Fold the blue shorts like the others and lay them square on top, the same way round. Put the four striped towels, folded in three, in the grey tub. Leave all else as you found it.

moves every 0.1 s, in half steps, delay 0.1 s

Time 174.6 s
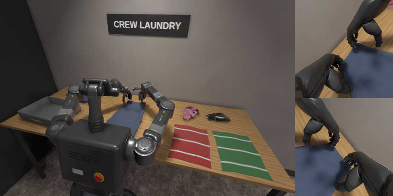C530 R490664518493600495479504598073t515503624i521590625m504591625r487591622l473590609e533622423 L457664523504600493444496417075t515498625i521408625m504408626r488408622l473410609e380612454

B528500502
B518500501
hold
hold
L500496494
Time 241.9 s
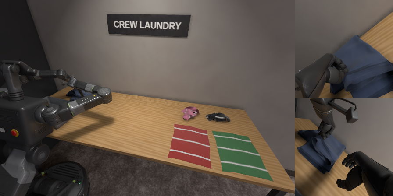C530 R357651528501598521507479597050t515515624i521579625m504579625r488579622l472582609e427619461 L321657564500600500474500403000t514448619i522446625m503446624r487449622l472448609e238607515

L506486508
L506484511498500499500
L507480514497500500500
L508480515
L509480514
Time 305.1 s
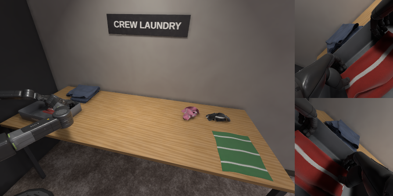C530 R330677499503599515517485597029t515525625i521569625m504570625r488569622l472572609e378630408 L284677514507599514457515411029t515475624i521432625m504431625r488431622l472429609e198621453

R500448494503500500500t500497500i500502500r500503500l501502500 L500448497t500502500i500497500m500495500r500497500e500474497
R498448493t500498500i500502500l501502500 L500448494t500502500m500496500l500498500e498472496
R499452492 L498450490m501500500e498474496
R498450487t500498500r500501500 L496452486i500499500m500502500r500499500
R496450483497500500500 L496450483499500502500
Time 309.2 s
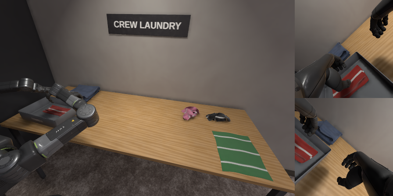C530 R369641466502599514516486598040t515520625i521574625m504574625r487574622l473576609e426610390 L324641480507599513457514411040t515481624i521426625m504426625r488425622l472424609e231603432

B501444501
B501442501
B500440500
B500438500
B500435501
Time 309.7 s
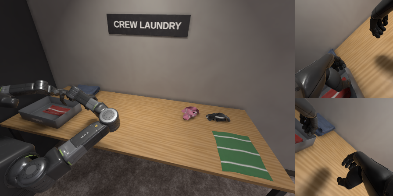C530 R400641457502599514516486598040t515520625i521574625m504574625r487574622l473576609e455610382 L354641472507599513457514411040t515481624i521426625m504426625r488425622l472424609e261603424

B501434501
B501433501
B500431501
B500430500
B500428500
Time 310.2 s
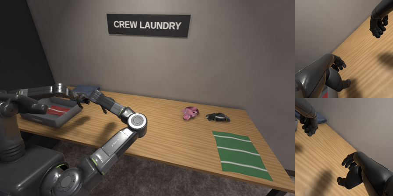C530 R435641448502599514516486598040t515520625i521574625m504574625r487574622l473576609e491610372 L390641462506599513458514410040t515481624i521426625m504426625r488425622l472424609e296603413

B501427501
B501427501
B501426501
B500424501
B500424501
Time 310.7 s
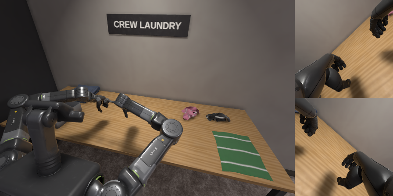C530 R470641438502599514516486598040t515520625i521574625m504574625r487574622l473576609e529610361 L424641452506599513458514410040t515481624i521426625m504426625r488425622l472424609e334603402

B500425500
B500424500
B501424501
B501425501
B500426501
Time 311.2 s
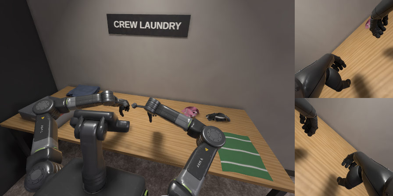C530 R514641426502599514515486598040t515520625i521574625m504574625r487574622l473576609e570610350 L468641440506599513458514410040t515481624i521426625m504426625r488425622l472424609e374603391

B500426501
B501426500
B501427500
B500428501
B500429501
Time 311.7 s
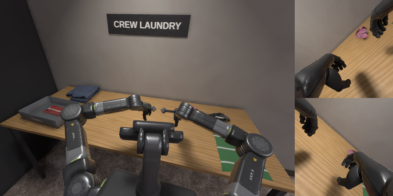C530 R553641415502599514515486598040t515520625i521574625m504574625r487574622l473576609e609610340 L507641429506599513458514410040t515481624i521426625m504426625r488425622l472424609e414603380

B500430501
B501433501
B501434500
B500436500
B500438501
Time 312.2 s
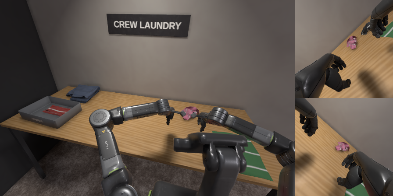C530 R589641406502599514515486598040t515520625i521574625m504574625r487574622l473576609e645610330 L543641419506599513459514410040t515481624i521426625m504426625r488425622l472424609e450603370

B500439501
B500441501
B500444500
B501446500
B501448500
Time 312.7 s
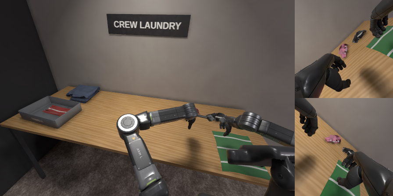C530 R620641397502599514515486598040t515520625i521574625m504574625r487574622l473576609e677610322 L574641411506599513459514410040t515481624i521426625m504426625r488425622l472424609e481603361

B500451501
B500455501
B500458500
B500461500
B500463500
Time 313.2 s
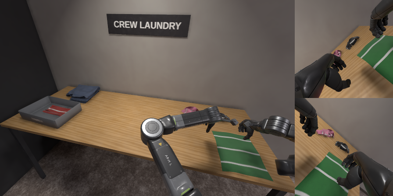C530 R644641390502599514514486598040t515520625i521574625m504574625r487574622l473576609e702610315 L598641404506599513459514410040t515481624i521426625m504426625r488425622l472424609e507603354

B501466501
B501470501
B500473500
B500476500
B500479500
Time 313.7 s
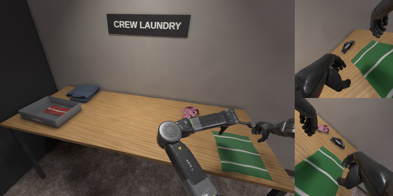C530 R661641386502599514514486598040t515520625i521574625m504574625r487574622l473576609e720610311 L615641400506599513459514410040t515481624i521426625m504426625r488425622l472424609e524603349

B500482500
B500486500
B500490500
B500494500
B500497500
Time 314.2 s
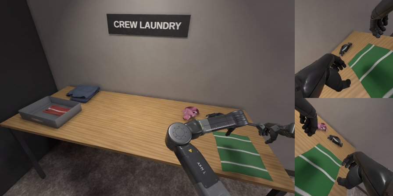C530 R669641384502599514514486598040t515520625i521574625m504574625r487574622l473576609e728610309 L623641398506599513459514410040t515481624i521426625m504426625r488425622l472424609e533603347

hold
hold
R499502489 L498502487
R500506476497498500500 L498506475499498502500
R497514463 L497512460496498502500
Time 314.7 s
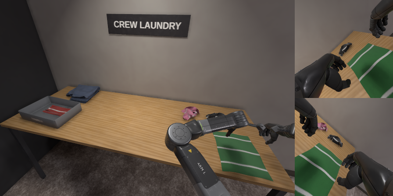C530 R669641383502599514514486598040t515520625i521574625m504574625r487574622l473576609e729610308 L622642396506599513459514410040t515481624i521426625m504426625r488425622l472424609e533603347

R497518455497498500500 L498518451496498502500
R496528446494498500500 L496526441496498502500
R496532441494496500500 L496532435496496502500
R496538441494496500500 L496538435495496503500e496504499
R498540445494498500500m500499500 L496540441495498503500t500499500r500501500e497504500
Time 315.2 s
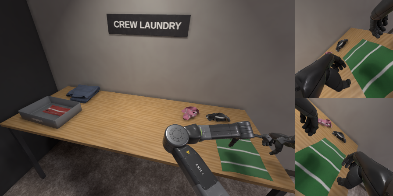C530 R667648370501599510511490599040t515520625i521574625m504574625r487574622l473576609e734613305 L621648382504599509462510408040t515481624i521426625m504426625r488425622l472424609e531605346

R498544451494498500500 L495542445495498503500i500501500e497508503
R496544456494498500500 L495544451496498502500e502508504
R496546462496498502500 L497548458496498502500
R496548468497498500500i500499500 L497548463496498502500
R498548472497498500500 L499550470
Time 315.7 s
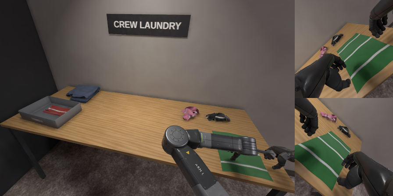C530 R667660359501600506510494599039t515520624i521574625m504573625r487574622l473576609e738618302 L620660370502600506463506407039t515480624i521427625m504426625r488426622l472424609e530607346

R498550477 L498550477
R499552486 L499552483499500502500
R499552492 L499552489
R500548494 L500548494e506522508
R500542497 L500542497e505520507
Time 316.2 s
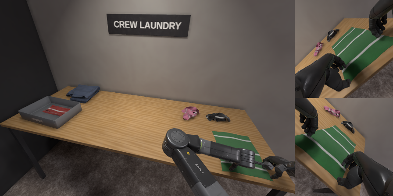C530 R666674355501600505509495599039t515520624i521573625m504573625r487574622l473576609e739625301 L620674365501600504464504407039t515480624i521427625m504426625r488426622l472424609e532613349

R500532497 L500532497e506518505
R500524497 L500524497e502514504
R498510499500500500500
R500506497 L498506499
hold
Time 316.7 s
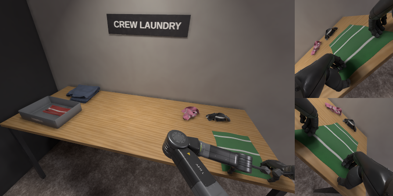C530 R666680355500600505509495599038t515520624i521573625m504573625r487574622l473576609e739629301 L620680365502600504464505407038t515479624i521427625m504426625r488426622l472424609e533616350

hold
hold
Rt500502500i500498500m500498500r500497500l500498500 Lt500498500i500502500m500502500r500502500l500502500
R502506501t500503500i500499500m500499500l500497500 L499506502t500497500m500501500l500503500
R500506503t501510498i500496499m500498499r500496500l500495500 L500506503t501490498i499505499m500502499r500504500l500504500
R500506506t502520495i500491498m500495498l500497500 L500506506t502479496i499510498m500505499
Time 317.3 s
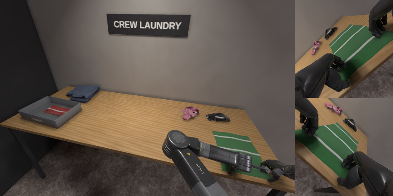C530 R666680355500600504509496599037t515520624i521572625m504572625r487572622l473574609e739629301 L620680365501600504463504407037t515480624i521428625m504427625r488428622l472426609e533617350

R502504507t502523494i500490498r500496500l500496500 Lt502475494i499511498m500506499r500504500l500504500
R502502507t502525492i499488497m500493499r500496500l500497500 L502502507t502474491i500513496m500508498r500504500l500504500
R500498503t502521492i499488497m500492499r500495500l500495500 Lt502480492i500512496m500509498r500506500l500506500
R500498500i499489497m500493499r500495500l500495500 L500498500t501489496i500509498r500506500l500506500
R499496502i500489497m500494499r500495500l500495500 L502498501t501491497i500509498m500505500
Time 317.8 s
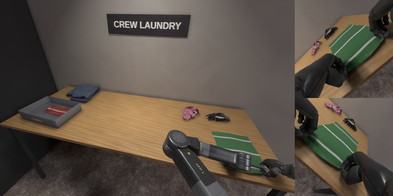C530 R666681356500600504509496599000t517547618i520561623m504563623r488566622l473568609e739630302 L620681367501600504464504407000t517453618i521440622m504438622r488435622l472433609e533617350

R500498503t501510496i500489497m500495499r500495500l500495500 L502498504i500510497m500503500r500504500l501504500
R502498504l500496500 L502498504t501491496i500511497m500503500r500504500l501504500
R502498504m500496500r500497500l500497500 L502498504t500491497i499510497r500504500l500504500
R502498504t501513495i499487496m500495499r500497500l500497500 L502498504t501488495i499512496m500503500l500503500
R499498504t501514494i499486496m500494499 Lt501487494i499513496m500503500r500503500l500503500
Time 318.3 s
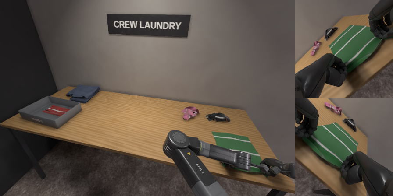C530 R666681357501600505509495599000t517547619i521561624m504560623r488559622l472561609e738630302 L621681368501600504464504407000t517454619i521441624m504443622r488441622l472439609e533617350

R500498503t502516493i499484495m501493498r500498499l500498500 L502498501t501485492i499515495m500504499
R500498503t502517491i500482494r500498499l500498500 L502498504t502482491i499516494m501504499r500502500l500502500
R502498504m501493497r500497500l500497500 L502498504i499516494r500502500l500502500
Rt502516492i500483494 Lt501483492
Rt501515493i499484494m500493498 Lt501485493i499515495r500502500l500502500
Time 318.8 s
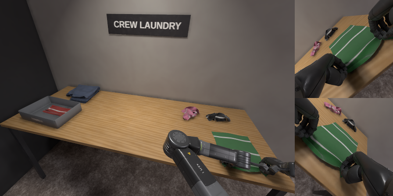C530 R667680359501600505509495599000t517547620i521560625m505558624r487556621l472558610e738629302 L621680369501600504464504407000t517453620i521441625m505445623r488444622l472442609e534617350

Rt502517492i498483494r500499500l500499500 Lt501483492i499517494m500505499
Rt502520490i498481493m500492497 L500500500t502480490i499519493m500506498
Ri499480492m500492496r500499500l500499500 L500500500t502479489r500501500l500501500
Rt503521489m500491496r500498500l500498500 Lt503478488i500520491m500506497r500502500l500502500
R500500500 Lt503478488i500521491m500507497
Rt503521489i496481492
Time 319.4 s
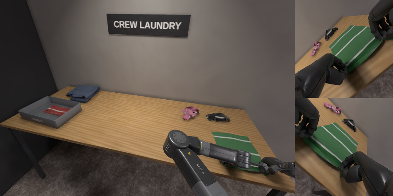C530 R667680359500600505509495599000t516548620i524558625m504557625r487553622l472555610e738629302 L621680370501600504464505407000t518452620i522441626m504446623r488447622l472445609e534617350

Rr500499500
Lr500501500
R501498498i499480492m501491496
R502496501497500500500 L500496500
R503492505l500499500 L502494504497498500500
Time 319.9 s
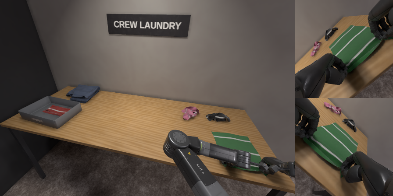C530 R667680359500600504509496599000t515548620i522559626m504557625r488552622l472554610e738629302 L621680369502600504464505407000t517452620i522441626m504447623r488449622l472446609e534617350

R502488510497500500500t504522488 L502488510496498502500l500501500
R502484513494500500500 L504484514495500503500
R504480517492500501500r500499500 L504480517493502502500
R506476521492500501500m500490496 L506478521492500503500
R504476522492500501500 L506476524492500503500
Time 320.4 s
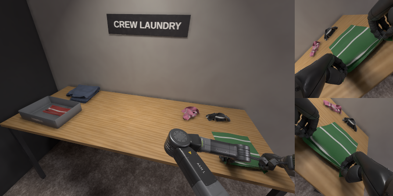C530 R668677363500600499509501600000t516548620i523558626m505556625r487551622l472553609e737627303 L622677373500600499464499407000t517452620i522441626m504447623r488449622l472447609e534615351

R504478522492500501500 L506476524492500503500
R506478524492500501500i497480492 L504478522493500502500e510484501
R506478524493500502500 L504478522493500502500
R506478524493500502500l500499500 L504478522493500502500
R506478524492500501500t503522488r500499500 L506478524492500503500
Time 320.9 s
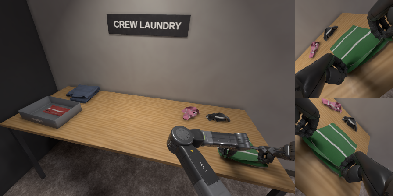C530 R669672369499600491509509599000t516548620i525556626m504555625r488551622l472553609e735624306 L624672379497600492464491407000t517452620i522441626m504446623r488449622l472447609e537611351

R506478524492500501500 L506478524493500505500
R507480522493500499500 L506480524495500503500
R505482518494500500500t503522488m501490496 L504482520496500502500
R504484517496500502500i494481492 L504484517496500502500
R502488513497500500500m500490495 L502486513496500502500
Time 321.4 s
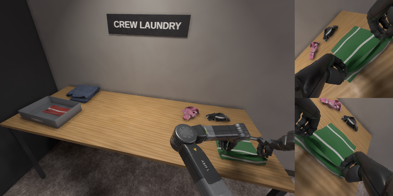C530 R670667375498599484509516598000t516549620i525557626m505555625r488550622l472552609e732621308 L625667385495599486464485408000t517451620i522441626m504446623r488449622l472447609e541610352

R503492508498500499500t504523487i497480491l501499500 L501490508
R503494503m501490495r500499500 L499494504
hold
R503498497500500500500
Ri502478491
hold
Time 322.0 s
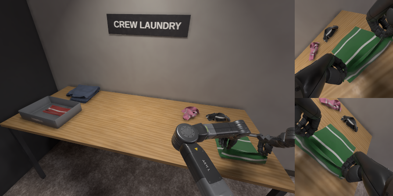C530 R670666376499598483509517598000t512549620i518558626m504556626r488549622l473551609e730620310 L626666387494599484464483408000t517451620i522441626m504446623r488449622l472447609e542609352

R503500500 L499500502499500502500
R503500505497500500500m500488494 L499502504496500502500
R504504511494500500500 L501504508495498503500
R504506514492500501500 L504506514493498502500
R505510518489498501500 L504510520492498503500
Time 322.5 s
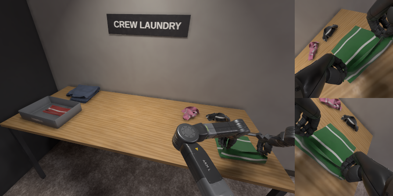C530 R671666378498598481509519598000t514549620i522558626m503555626r488549622l473551609e729621310 L626666388493598482465481408000t517451620i522441626m504446623r488449622l472447609e543610353

R507512522489498501500l500499500 L504514522489500504500
R507516525489498501500 L505516525488500505500
R507518525489500501500 L505518525490500505500
R507522522489500501500 L504520522490498505500e527508508
R506524521490500499500 L504524520490498505500
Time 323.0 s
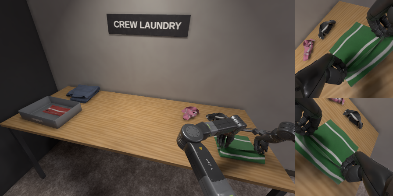C530 R672670384498595470507530595000t514549620i522558626m503555626r488549622l473550609e724622315 L627670394490596473466471411000t517451620i522441626m504446623r488449622l472447609e550612355

R504524520492500501500 L504524520492500503500
R507522519492500501500 L503524521493500502500
R506520521497500500500 L504518522
R506516524503500500500 L505514525503500500500
R507508522510500498500t505520489i498480491m502491495l500501500 L503508521510500498500t501482490i497520492m500505498l500499500
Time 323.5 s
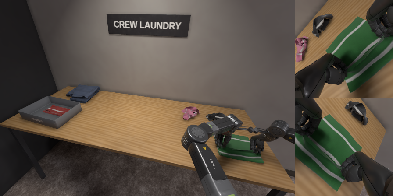C530 R674676389497593463507537593000t514549620i522558626m503555626r488549622l473550609e718625319 L628676400488593465468463413000t517451620i522441626m504446623r488449622l472447609e556616357

R507502514514500499500t503508497i499487495m501495497r500504500l499504500 L501502514514500496500t500493498i498513496m500502500r500497500l500497500
R505498507517500499500t501491503i500498498m501502499r500507500l501506499 L501498508515500495500t499509503i499503499m500496502r500492500l500494500
R505498504520500499500t501485504i500501499m500504499r500507500l500511500 L499496504518500495500t499514504i501500499m500494502l500493500
R503498503520500499500t501483504i499501499m501504499r500508500l499508500 L500498503519500493500t498518504i500498499m500491501r500492500l500494500
R502498501520500499500t501485502i500504500m500506500r500508500l500507500 L500498503521500491500t499514502i500496499r500495500l500494500
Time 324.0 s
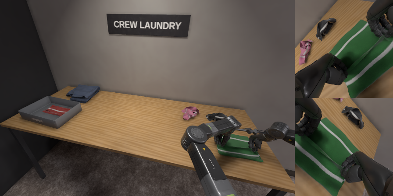C530 R675678394498596472507528596000t515546622i522559626m504557626r488554622l473555609e720626318 L629678404490596474467472410000t517455622i521441626m504445625r488444622l472443609e554617357

R500498503523500498500t500493500i500504500l500505500 L502498504521500491500t500506500i500496500r500496500l500495500e483496496
R500500506524500500500t500496500i500505500m500505500r500506500l500505500 L500498506521500491500t500503500i500496500m500497500r500496500l500495500
R502500507524500500500t500498500i500504500m500504500r500504500l500505500 L503498508522500493500t500502500i500495501m500496500r500495500l500495500
R504500511523500498500t500497500i500505500m500504500r500505500l500505500 L502502513522500493500t500503500i500495500m500496500r500495500l500495500
R504498514523500498500t500496500i500505500m500504500r500505500l500505500 L502500515521500491500t500504500i500495500m500495500r500495500l500495500
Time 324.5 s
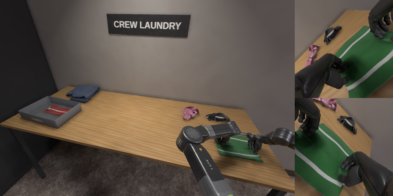C530 R675678396499600494507506600021t515529624i521564625m504565625r488565622l472567609e726628314 L630678407498600494466494406021t515471624i521436625m504435625r488435622l472433609e549616356

R504500517520500499500t500496500i500504500m500504500l500504500 L502500515517500493500t500504500l500496500
R504500520514500499500t500496500i500504500m500504500r500503500l500503500 L504498520515500495500t500504500i500497500m500497500r500497500l500497500
R506498524511500499500i500502500l500502500 L506498524511500496500
R506496529508500499500t500498500i500502500m500502500r500502500l500502500 L506496529508500497500t500502500i500498500m500498500r500498500l500498500
R508496531508502499500 L508496531507500498500
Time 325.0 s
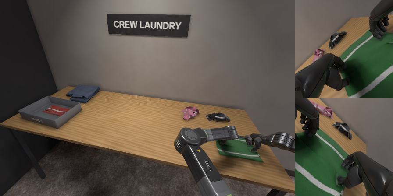C530 R677678402501600509507491599032t515523624i521570625m504571625r487571622l472572609e727630313 L631679413503600509466510407032t515477624i521430625m504430625r488429622l472428609e548619356

R506496529t500498500i500502500m500502500r500502500l500502500 L506496529507500498500t500502500i500498500m500498500r500498500l500498500
R506494527506500500500m500501500 L506494527e517498504
R505490525m500501500 L505490525
R506484524500500500500 L506484524500500500500l500499500
R504478522497500500500t500499500r500501500l500501500 L506478521497500500500i500499500m500499500
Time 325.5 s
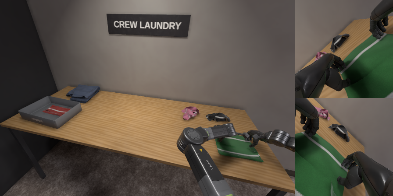C530 R678678410501599514508486599036t515521624i521572625m504572625r487573622l472575609e724631315 L633678421504599513466514407036t515479624i521428625m504428625r488427622l472425609e551619357

R504474520494500500500 L504472520496500502500
R504472517494500500500 L504472517496500502500
R504472514494500500500 L505472512496500502500
R503476508494500500500i500501500m500501500 L502476510495500503500t500501500r500499500
R500480506 L502480507496500502500
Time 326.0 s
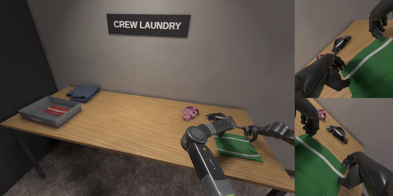C530 R680672416501600509507491599037t515521624i521573625m504573625r487574622l472576609e719627319 L634672426503600509466510407037t515479624i521427625m504427625r488427622l472425609e556617357

R500486503497500500500 L502488501497500500500
hold
L500496497
hold
hold
R499498492503500500500
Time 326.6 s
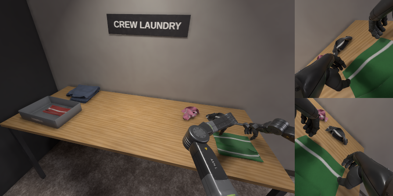C530 R680669417501600507507493600038t515521624i521573625m504574625r487574622l472576609e717626320 L634669427503600507465507406038t515480624i521427625m504427625r487426622l472425609e557616358

R498498485
R496498478503502500500
R495498472506502500500
R493498465506502500500
R492500461506502500500
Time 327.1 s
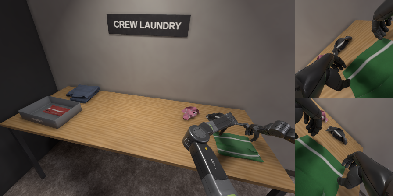C530 R679669413501600510508490599038t515521624i521573625m504574625r487574622l472576609e720626317 L634669427503600507465507406038t515480624i521427625m504427625r487426622l472425609e557616358

R489500461506500500500e522496484
R490500462506500500500
R492500464
R492502464503502500500
R491502465
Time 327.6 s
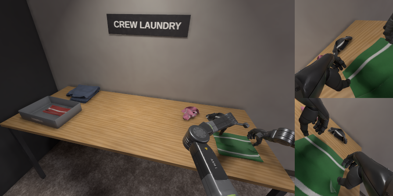C530 R676670404501599515509485599038t515521624i521573625m504574625r487574622l472576609e727625313 L634669427503600507465507406038t515480624i521427625m504427625r487426622l472425609e557616358

R489504467
R489508467
R489514467
R488520471
R491526479
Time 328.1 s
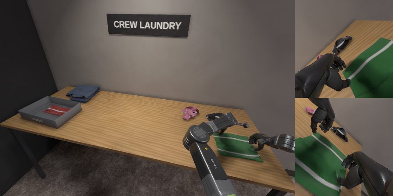C530 R674672396502599516510484598038t515521624i521573625m504574625r487574622l472576609e730626310 L634670427503600507465507406038t515480624i521427625m504427625r487426622l472425609e557616358

R501526496
R511522509
R517512520
R520502523
R523498525
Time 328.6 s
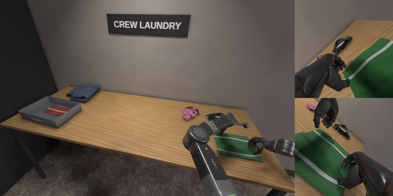C530 R675678396502599515510485598038t515521624i521573625m504574625r487574622l472576609e730629310 L634670427503600507465507406038t515480624i521427625m504427625r487426622l472425609e557616358

R525496527
R526498528
R525496529
R523496528
R522496527
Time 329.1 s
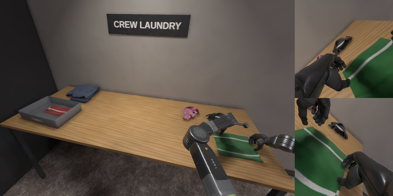C530 R681678403502599515510485598038t515521624i521573625m504574625r487574622l472576609e730630311 L634670427503600507465507406038t515480624i521427625m504427625r487426622l472425609e557616358

R519496527
R512496526
R505490525500500500500
R497484524497498500500
R490476523494498500500
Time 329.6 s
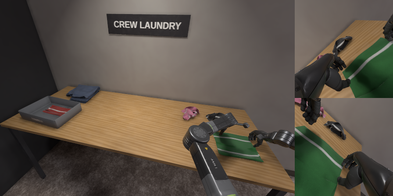C530 R685678411501599515510485598038t515521624i521573625m504574625r487574622l472576609e727629313 L634670427503600507465507406038t515480624i521427625m504427625r487426622l472425609e557616358

R487472524494498500500
R484470521494498500500
R483474517494498500500
R485480511494500500500
R489484506494500500500
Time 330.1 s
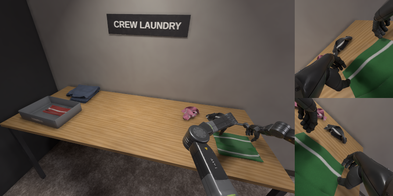C530 R682672417501600509508491599038t515521624i521573625m504574625r487574622l472576609e719626318 L634670427503600507466507406038t515480624i521427625m504427625r487426622l472425609e557616358

R495488503
R497494500
hold
hold
R502500504 L500500506499500502500
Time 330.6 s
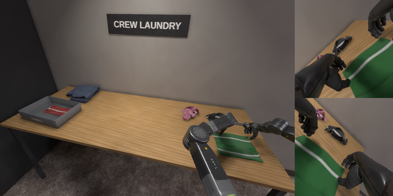C530 R681670418500600507508493599038t515521624i521573625m504574625r487574622l472576609e716625320 L634670427503600507465507406038t515480624i521427625m504427625r487426622l472425609e557616358

R501502511497500500500 L501502514497500500500
R501504520 L503506521496500502500
R502506525497498500500 L505508525496500502500
R502512528496498499500 L505512525496498502500
R502516525494498500500 L505518525496498502500
